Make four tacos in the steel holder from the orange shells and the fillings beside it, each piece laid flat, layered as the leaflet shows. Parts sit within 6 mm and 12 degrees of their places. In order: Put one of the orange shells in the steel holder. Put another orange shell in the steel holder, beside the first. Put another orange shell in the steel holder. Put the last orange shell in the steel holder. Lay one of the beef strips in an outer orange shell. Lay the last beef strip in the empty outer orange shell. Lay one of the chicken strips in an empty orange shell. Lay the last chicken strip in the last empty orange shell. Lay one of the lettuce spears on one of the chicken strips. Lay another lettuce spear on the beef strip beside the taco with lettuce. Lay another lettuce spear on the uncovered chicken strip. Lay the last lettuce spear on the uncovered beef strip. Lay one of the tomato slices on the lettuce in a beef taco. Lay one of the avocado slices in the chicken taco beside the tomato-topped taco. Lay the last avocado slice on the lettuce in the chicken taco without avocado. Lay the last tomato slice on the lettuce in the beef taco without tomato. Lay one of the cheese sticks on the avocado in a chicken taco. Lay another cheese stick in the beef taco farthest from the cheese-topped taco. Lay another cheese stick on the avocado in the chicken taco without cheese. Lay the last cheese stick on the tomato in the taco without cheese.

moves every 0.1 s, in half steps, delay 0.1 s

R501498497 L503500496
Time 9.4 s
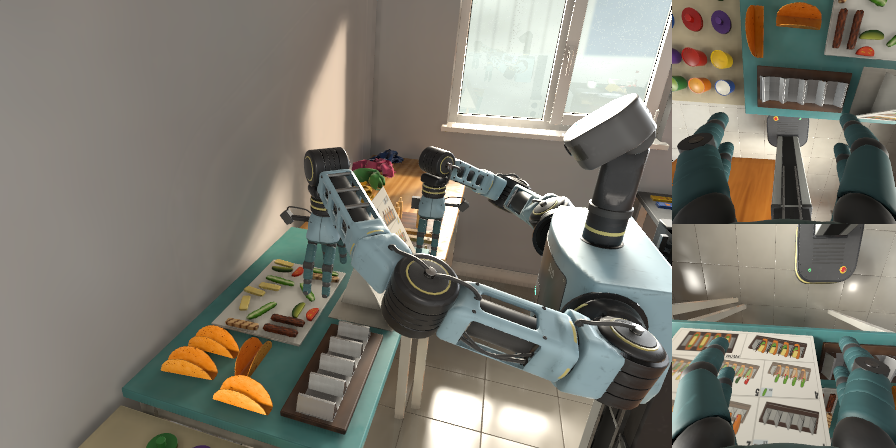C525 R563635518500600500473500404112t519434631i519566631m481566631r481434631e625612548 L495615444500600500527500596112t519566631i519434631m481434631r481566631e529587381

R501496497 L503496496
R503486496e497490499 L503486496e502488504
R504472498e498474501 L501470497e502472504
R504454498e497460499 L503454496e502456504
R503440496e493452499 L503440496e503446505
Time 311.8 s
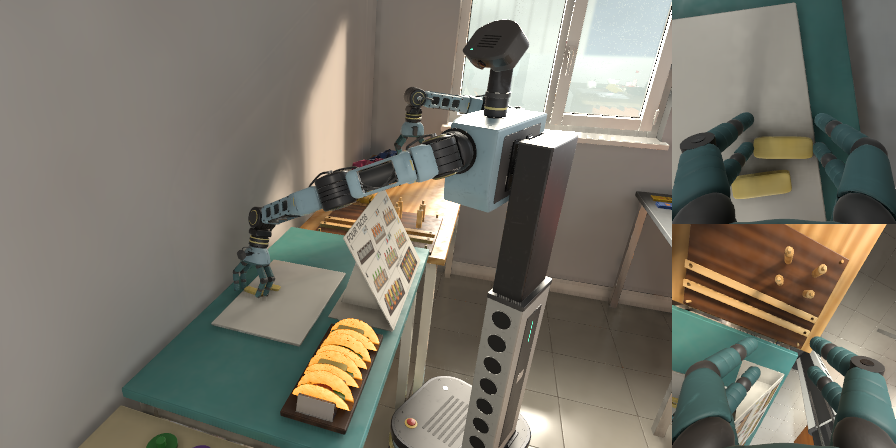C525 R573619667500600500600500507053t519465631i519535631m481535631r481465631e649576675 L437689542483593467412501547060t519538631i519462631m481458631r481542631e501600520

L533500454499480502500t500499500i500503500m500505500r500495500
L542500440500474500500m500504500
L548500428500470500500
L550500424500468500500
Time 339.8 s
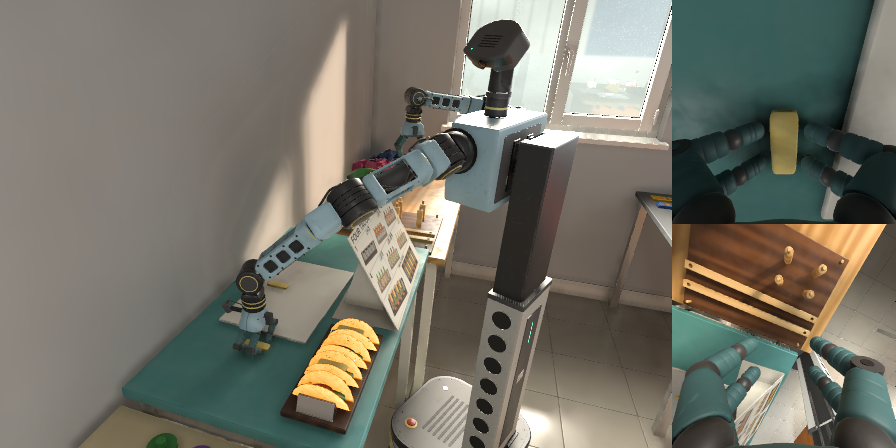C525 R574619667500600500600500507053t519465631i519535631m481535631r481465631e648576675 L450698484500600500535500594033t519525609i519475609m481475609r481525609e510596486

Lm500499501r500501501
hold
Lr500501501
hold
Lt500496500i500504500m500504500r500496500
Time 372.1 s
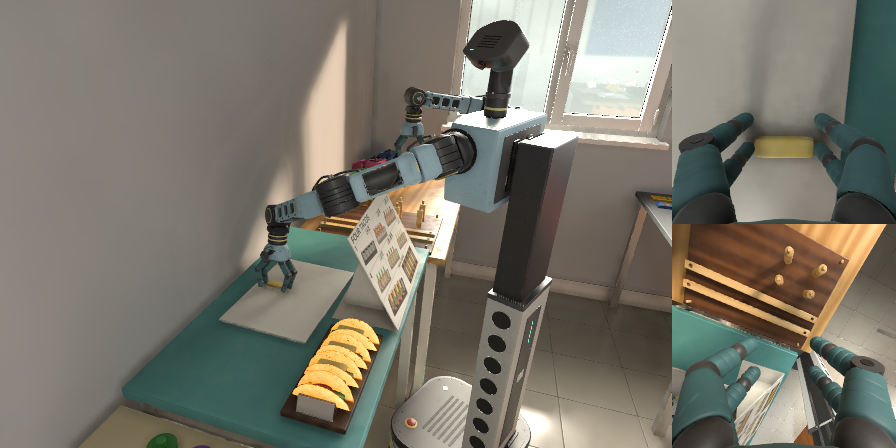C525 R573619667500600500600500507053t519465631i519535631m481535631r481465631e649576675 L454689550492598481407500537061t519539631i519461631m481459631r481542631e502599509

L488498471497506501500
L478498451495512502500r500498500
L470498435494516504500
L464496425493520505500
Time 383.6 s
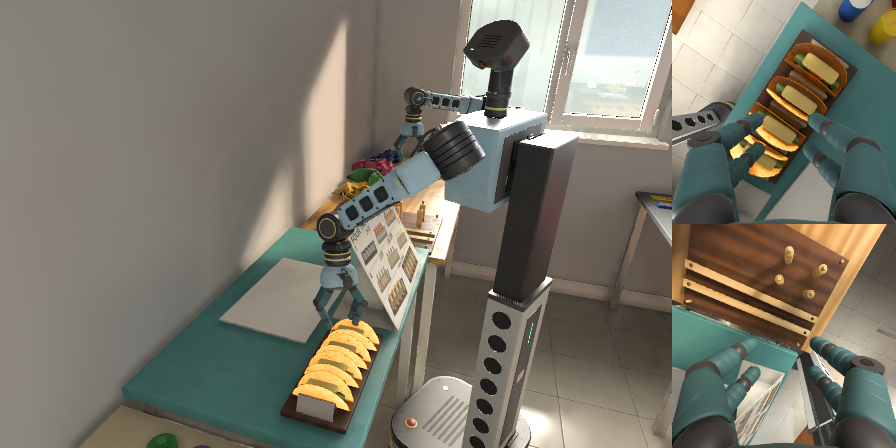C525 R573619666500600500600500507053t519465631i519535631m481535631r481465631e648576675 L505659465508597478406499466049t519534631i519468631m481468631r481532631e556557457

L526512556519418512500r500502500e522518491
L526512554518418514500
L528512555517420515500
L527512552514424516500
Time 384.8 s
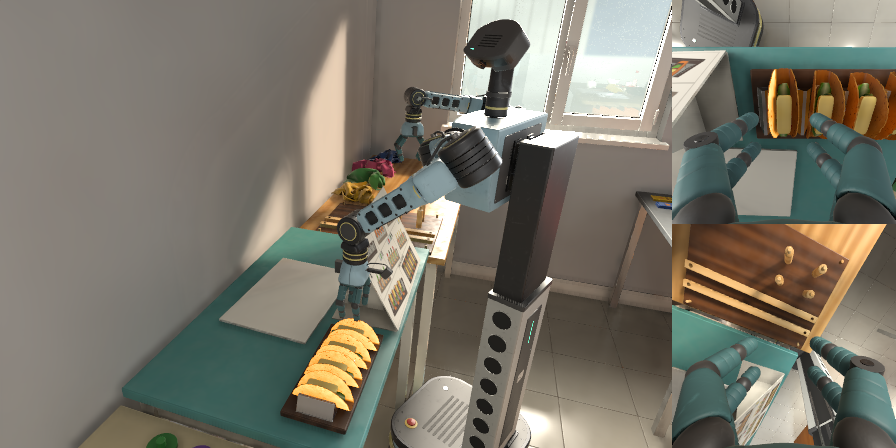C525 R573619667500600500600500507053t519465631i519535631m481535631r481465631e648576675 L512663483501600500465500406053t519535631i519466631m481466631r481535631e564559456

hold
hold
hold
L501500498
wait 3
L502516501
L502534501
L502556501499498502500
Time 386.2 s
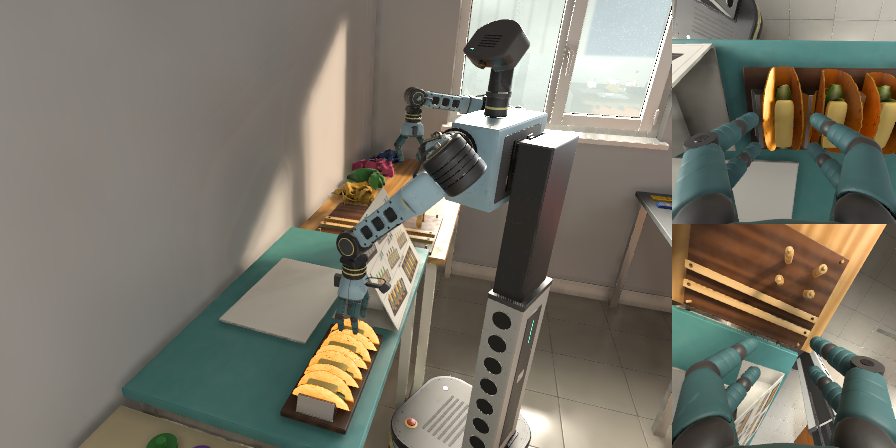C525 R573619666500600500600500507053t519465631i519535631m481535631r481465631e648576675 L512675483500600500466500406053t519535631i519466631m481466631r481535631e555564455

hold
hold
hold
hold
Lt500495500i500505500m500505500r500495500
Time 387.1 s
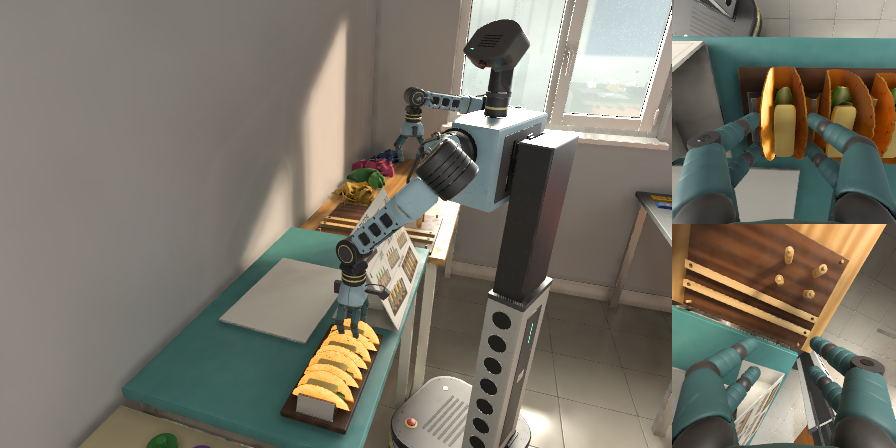C525 R573619666500600500600500507053t519465631i519535631m481535631r481465631e648576675 L512678483500600500466500406043t519529631i519470631m481470631r481530631e553565455

Lt500497499i500504499m500504499r500496499
Lt500496498i500509498m500508498r500492498
Lt500496499
hold
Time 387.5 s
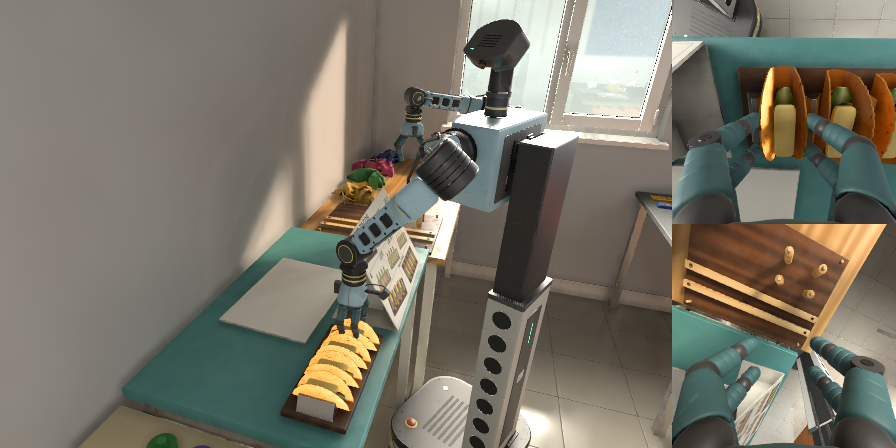C525 R573619666500600500600500507053t519465631i519535631m481535631r481465631e648576675 L512678483500600500466500406042t519528631i519470631m481471631r481529631e553565455

Lr500493499
hold
L499496502
L496494503
L494496504
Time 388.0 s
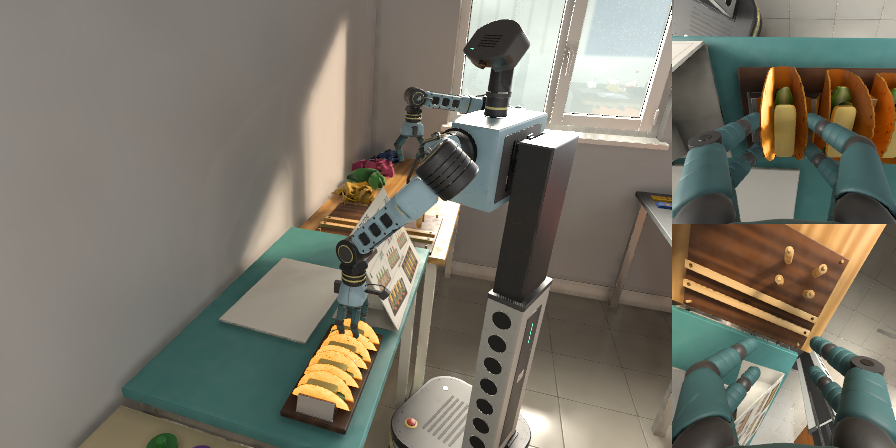C525 R573619666500600500600500507053t519465631i519535631m481535631r481465631e648576675 L511678483500600500466500406042t519529631i519471631m481472631r481529631e553565455

L494500504
L495502502
hold
hold
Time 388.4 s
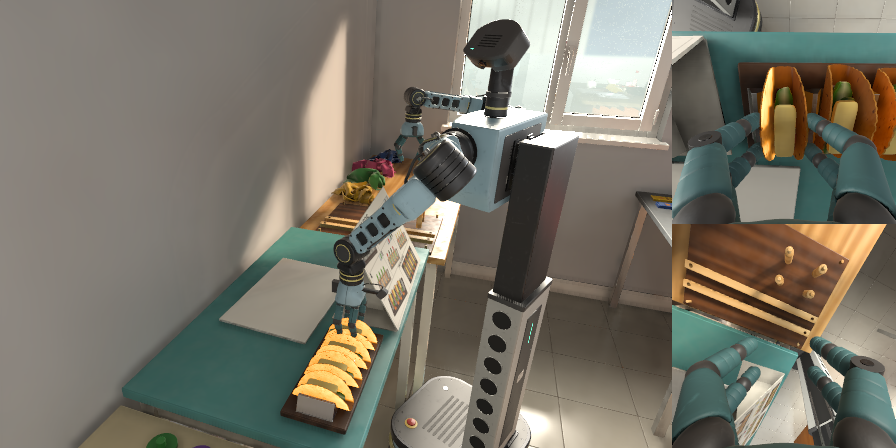C525 R573619666500600500600500507053t519465631i519535631m481535631r481465631e648576675 L510678484500600500466500406042t519529631i519471631m481472631r481529631e552565456

hold
Lt500497499i500506499m500505499r500494499
Lt500499500i500502500m500502500r500498500
Lt500501500i500499500m500499500r500501500
Lt500503500i500497500m500497500r500503500
Lt500505500i500495500m500495500r500505500
Lt500505500i500495500m500495500r500505500
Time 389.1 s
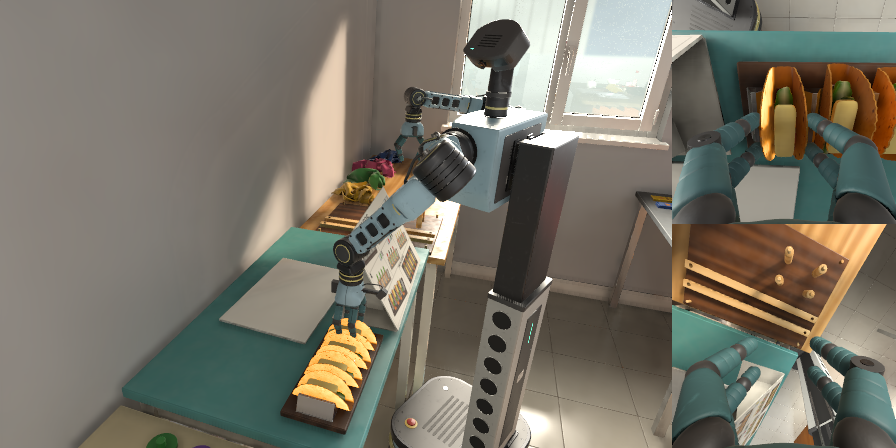C525 R573619666500600500600500507053t519465631i519535631m481535631r481465631e648576675 L510678484500600500466500406046t519531631i519468631m481469631r481532631e552565456

Li500497500r500503500
hold
L503496499
L503482499
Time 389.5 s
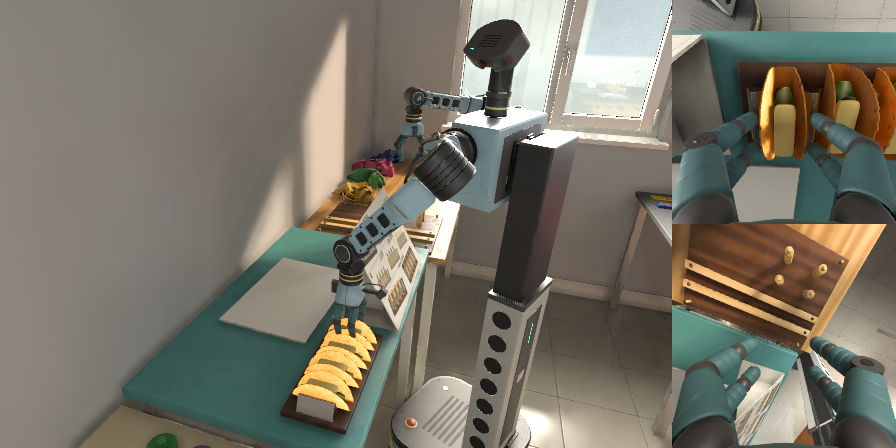C525 R573619666500600500600500507053t519465631i519535631m481535631r481465631e648576675 L510678484500600500466500406053t519535631i519465631m481465631r481535631e552565456

L503464499500498500500
L502438501498492499500
L503422504498480495500
L502436505498458490500e527484500
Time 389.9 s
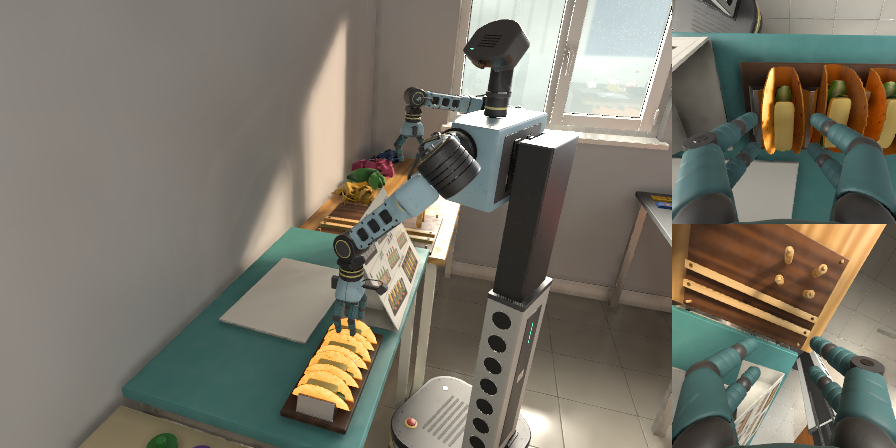C525 R573619666500600500600500507053t519465631i519535631m481535631r481465631e648576675 L510672484501600500468500405054t519535631i519465631m481465631r481535631e557562456

L501462507498438486500e504502500
L500486509500422482500e490514497
L498498508501414480500e480518499
L499502506503410481500e486518497
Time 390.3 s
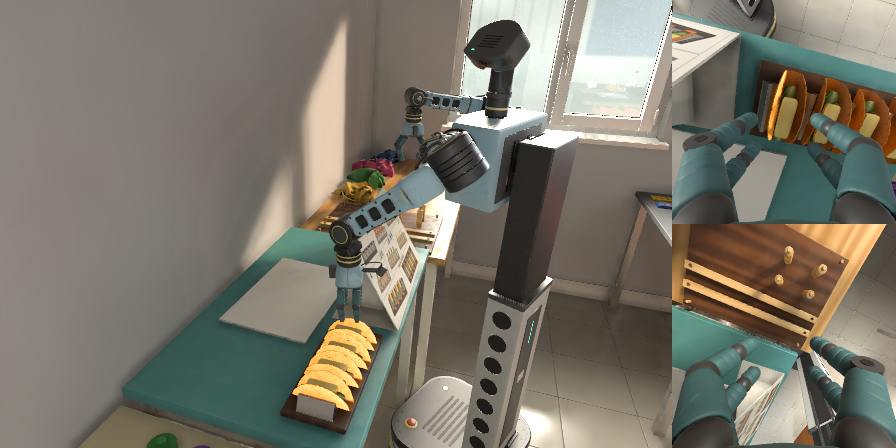C525 R573619667500600500600500507053t519465631i519535631m481535631r481465631e648576675 L510666485508600500500500400054t519535631i519465631m481465631r481535631e557562455

L501504507506410480500
L503504508507410481500
L501504507509410482500
L501502507511410483500e509514496
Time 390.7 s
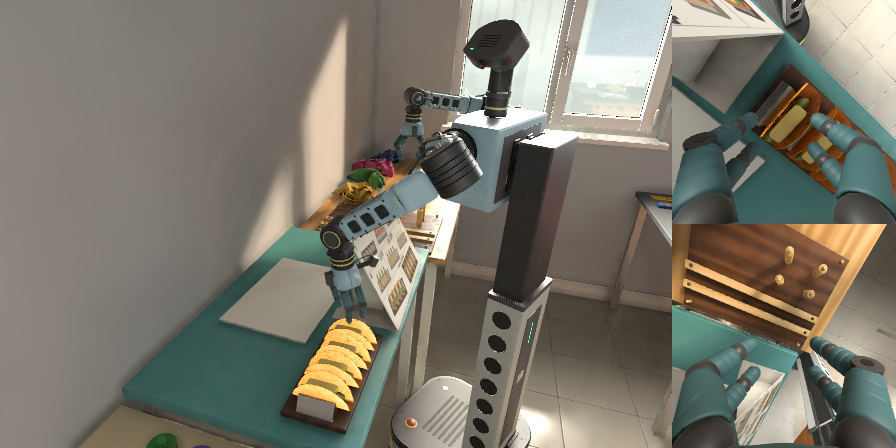C525 R573619666500600500600500507053t519465631i519535631m481535631r481465631e648576675 L510666486516598509547500412054t519535631i519465631m481465631r481535631e555565455

L502502505513412484500
L504504506515414488500e517504497
L504504505514422489500e508482502
L504502505513436493500e496470507
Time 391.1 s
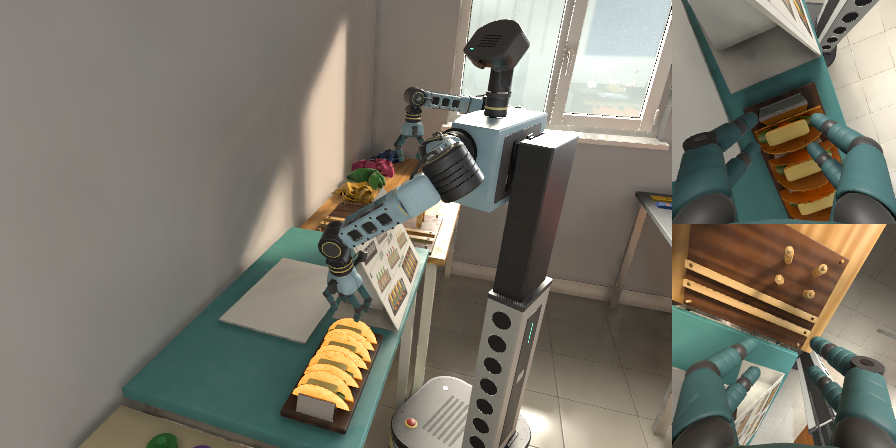C525 R573619666500600500600500507053t519465631i519535631m481535631r481465631e648576675 L510667488517596524582500443054t519535631i519465631m481465631r481535631e557565455

L504500502509454496500e489470508
L502500501505474498500
hold
hold
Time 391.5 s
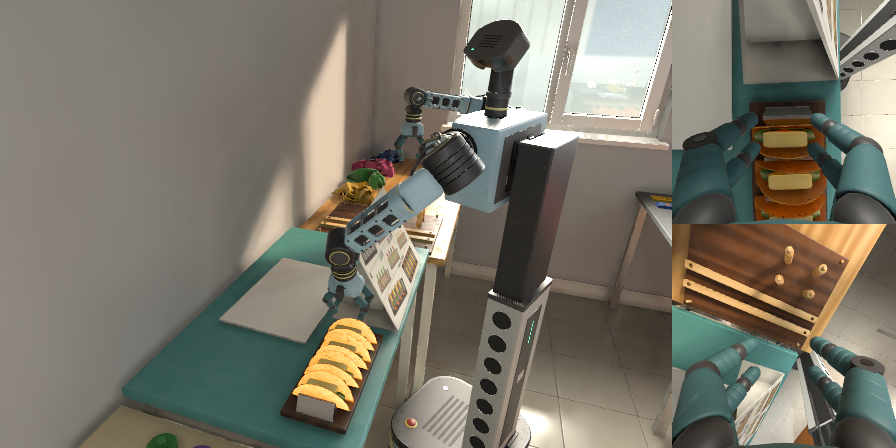C525 R573619667500600500600500507053t519465631i519535631m481535631r481465631e648576675 L510667488512594532594500465054t519535631i519465631m481465631r481535631e556562456

hold
hold
Lt500506500i500494500m500494500r500506500
Lt500518500i500482500m500482500r500518500
Lt500528500i500471500m500471500r500529500
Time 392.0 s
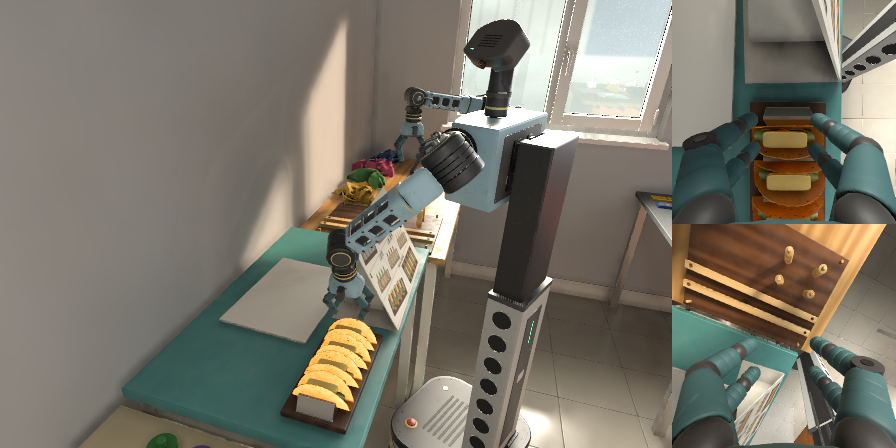C525 R573619666500600500600500507053t519465631i519535631m481535631r481465631e648576675 L510667488512594532594500466060t519539631i519462631m481462631r481538631e556562456

Lt500521501i500475500m500475500r500525500
Lt500513499m500484499
Lt500505499
hold
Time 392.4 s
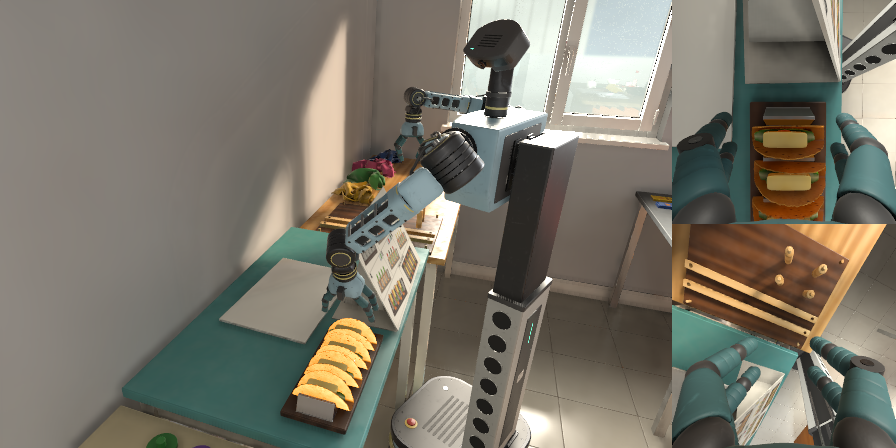C525 R573619666500600500600500507053t519465631i519535631m481535631r481465631e648576675 L510667488512594532594500465112t519564632i519435631m481435631r481565631e556562456

hold
L503500499
L503510499e490500502
L505522498e478500504
L505536498500498500500e465502507
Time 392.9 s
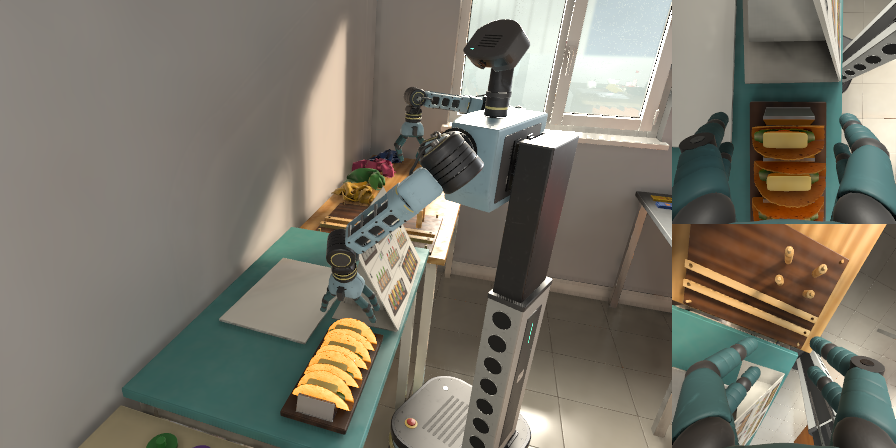C525 R573619667500600500600500507053t519465631i519535631m481535631r481465631e648576675 L510669488512594532594500466112t519566631i519434631m481434631r481566631e554562456

L504546497e455506509
L504554497e447508511
L503556499e444510514
L504556497e443514516
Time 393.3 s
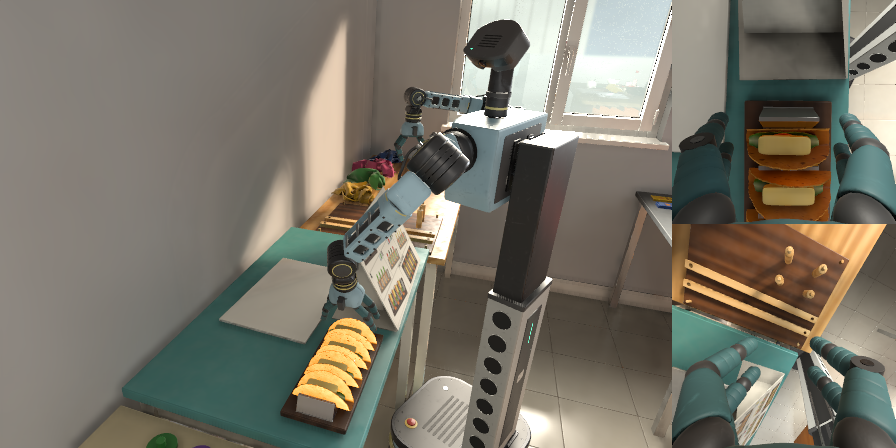C525 R573619667500600500600500507053t519465631i519535631m481535631r481465631e648576675 L510677488512594533594500466112t519566631i519434631m481434631r481566631e547563457

L503554499e444518517
L504546497e458518512
L503538499e462516512
L503524499
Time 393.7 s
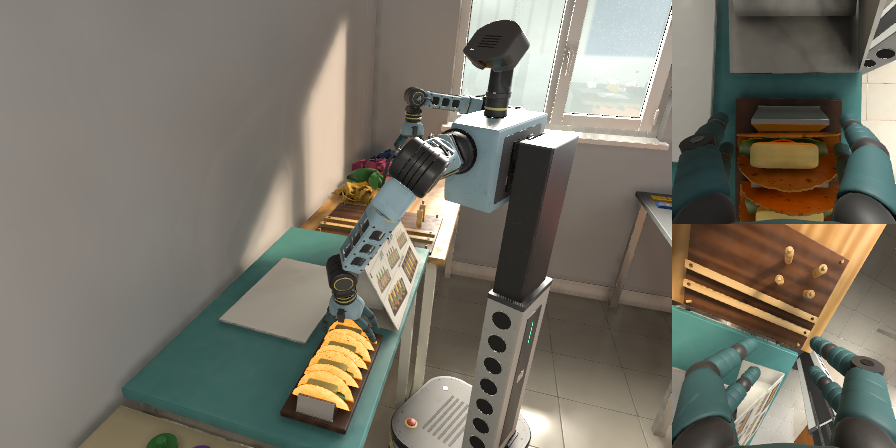C525 R573619666500600500600500507053t519465631i519535631m481535631r481465631e648576675 L510684488512594533594500466112t519566631i519434631m481434631r481566631e539566460

hold
hold
hold
hold
Lt500495500i500510500m500510500r500490500
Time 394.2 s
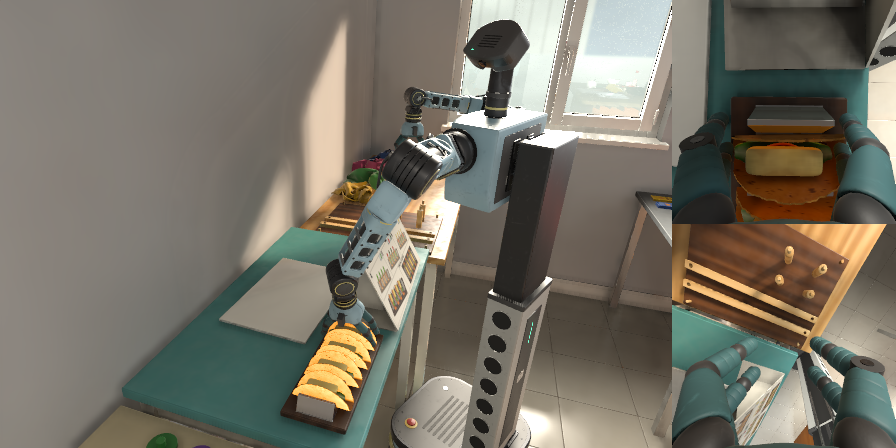C525 R573619666500600500600500507053t519465631i519535631m481535631r481465631e648576675 L511686488512594532594500466112t519566631i519434631m481434631r481566631e538566460

hold
Lt500495500i500504499m500504499r500496499
Lt500495500i500503499m500497500r500503500
Lt500499500i500501500m500504501r500497501
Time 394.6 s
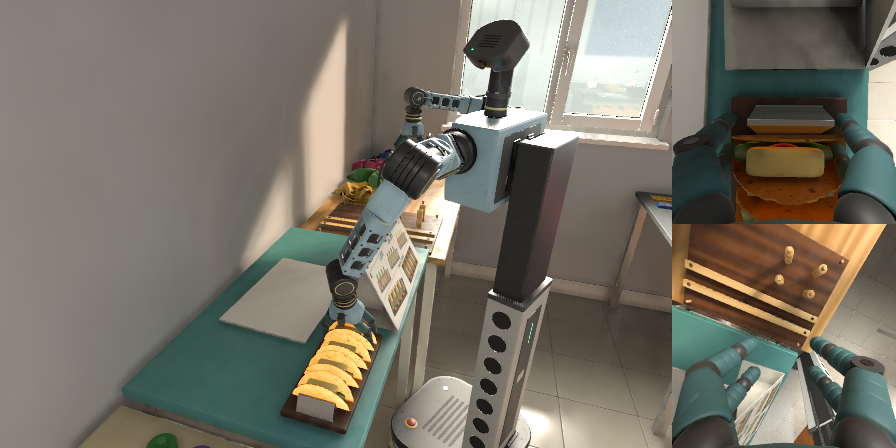C525 R573619666500600500600500507053t519465631i519535631m481535631r481465631e648576675 L510686488512594532594500466101t519559631i519442631m481438630r481562631e538566460

Lt500498501i500504501m500508502r500493502
Lt500498501i500504501r500492501
Lm500507501r500493501
Lt500499500
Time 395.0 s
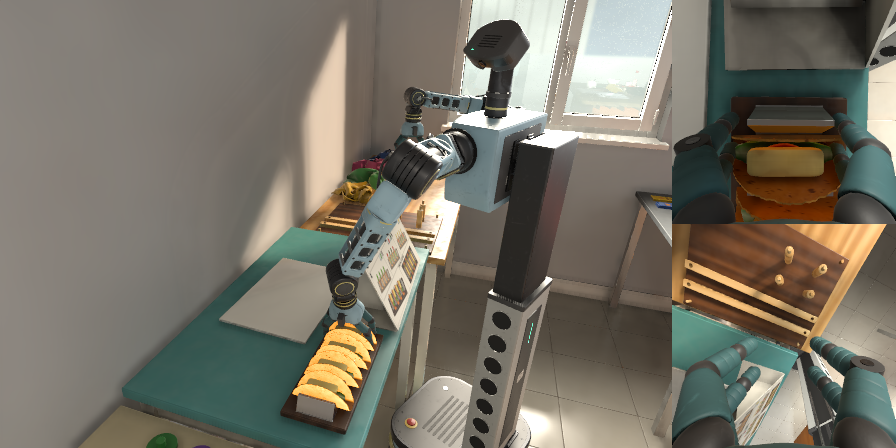C525 R573619666500600500600500507053t519465631i519535631m481535631r481465631e648576675 L511686488512594532594500466095t519557632i519446632m481440631r481560631e538566460

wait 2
L503498499
L505496498
L508496497
L511496497
L511500497
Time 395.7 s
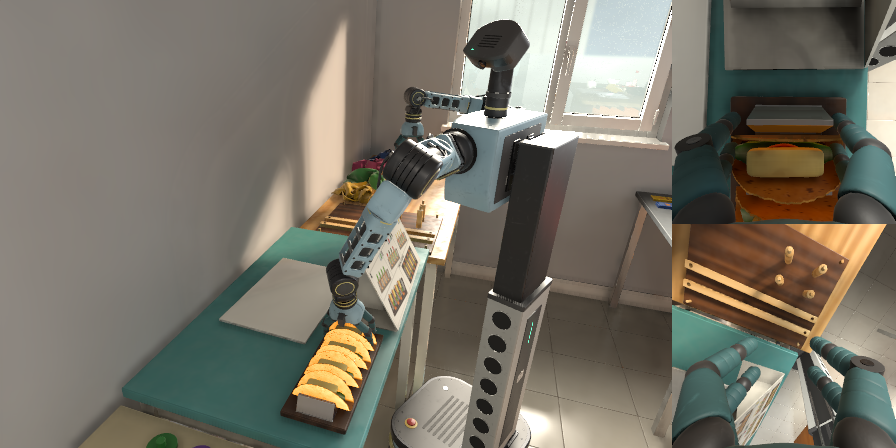C525 R573619666500600500600500507053t519465631i519535631m481535631r481465631e648576675 L511686488512594532594500466094t519557632i519447632m481440631r481560631e538566460

L510502498
hold
hold
hold
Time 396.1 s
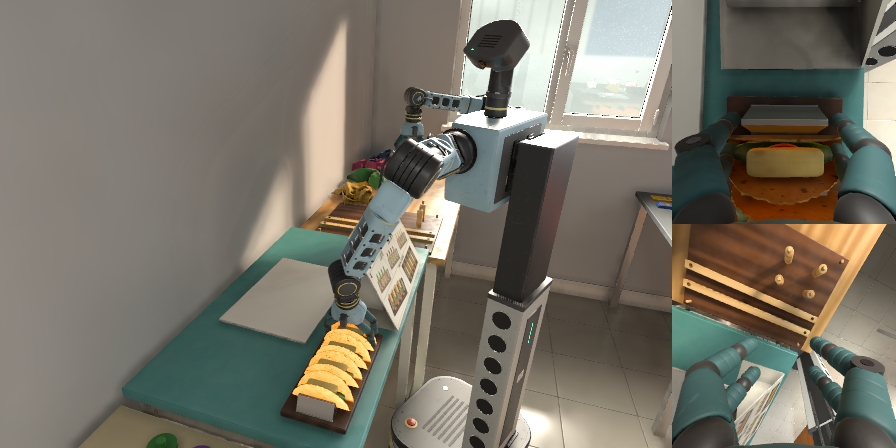C525 R573619666500600500600500507053t519465631i519535631m481535631r481465631e648576675 L512686487512594532594500466094t519557632i519447632m481440631r481560631e538566460

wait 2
Lt500501500i500498500m500504501r500496501
Lt500505500i500493500m500499501r500501501
Lt500508500i500489500m500495501r500505501
Lt500507499i500490499m500494500r500505500
Lr500504500
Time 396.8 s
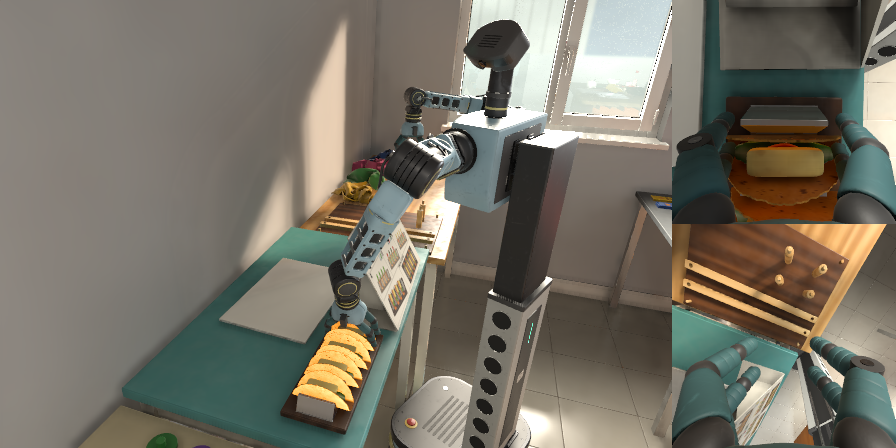C525 R573619666500600500600500507053t519465631i519535631m481535631r481465631e648576675 L512686487512594532594500466111t519564632i519437632m481436631r481564631e538566460

L503498499m500498500
L503488499t500501500
L503474499
L503446499
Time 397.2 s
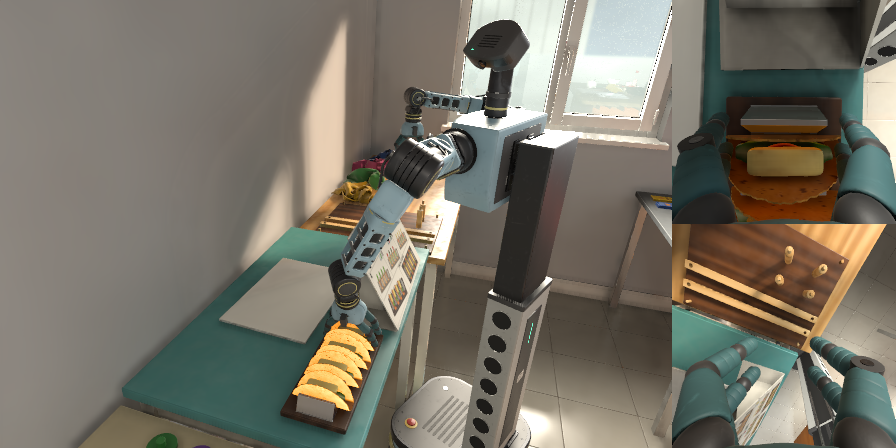C525 R573619666500600500600500507053t519465631i519535631m481535631r481465631e648576675 L512685487512594532594500466112t519566631i519435631m481433631r481567631e539565460

L501418498r500499500e547448495
L499394488
L494380477
L489378456
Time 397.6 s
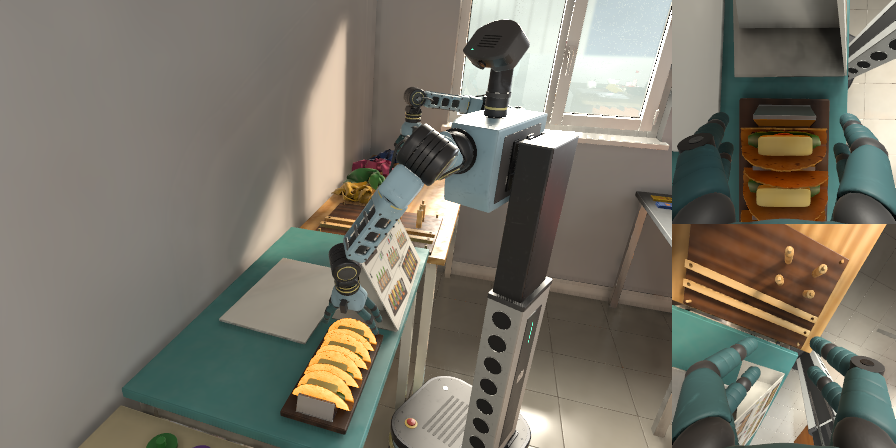C525 R573619666500600500600500507053t519465631i519535631m481535631r481465631e648576675 L512671486512594532594500467112t519566631i519434631m481433631r481566631e547556459

L480384438e568454503
L474398424e555472501
L471412416e541488499
L476432425
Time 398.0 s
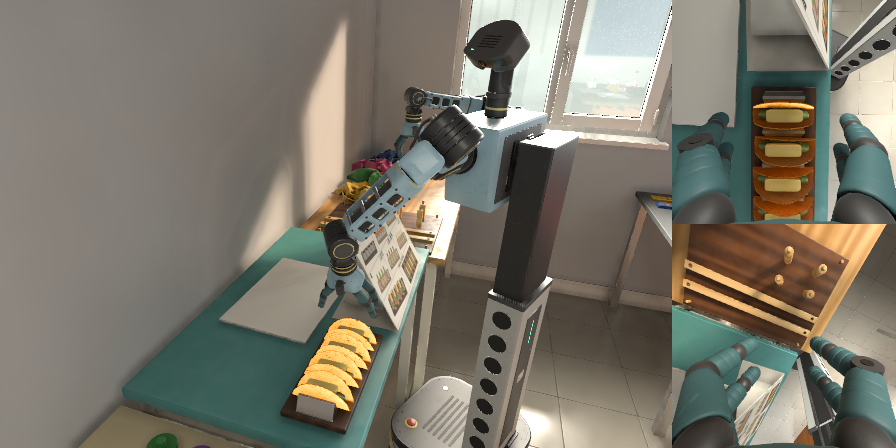C525 R573619667500600500600500507053t519465631i519535631m481535631r481465631e648576675 L508654476512594532594500466112t519566631i519434631m481433631r481566631e557550460

L481450441
L488470462
hold
hold
